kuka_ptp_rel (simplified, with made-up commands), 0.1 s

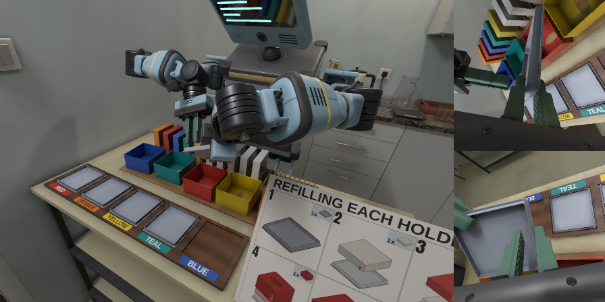R joints 128 43 -92 128 -116 65 93, 497 -78 1064, 59 37 -72, 13 -92 -36, 16. L joints 125 12 -95 52 145 -97 168, 537 15 1084, -51 -51 -69, 61 34 -71, 12. Torso joints 417. Base. Camera 948 252 1339, -78 -38 -49, -47 88 5

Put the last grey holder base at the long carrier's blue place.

R: PTP_REL {A1 0.30, A2 -0.31, A3 -0.78, A4 -0.98, A5 0.16, A6 -1.35, A7 -0.92}
L: PTP_REL {A1 0.56, A2 0.07, A3 0.15, A4 0.22, A5 0.09, A6 -0.07, A7 0.33}
L: GRIP(8.3)
SET_torso({t1 -2.7})
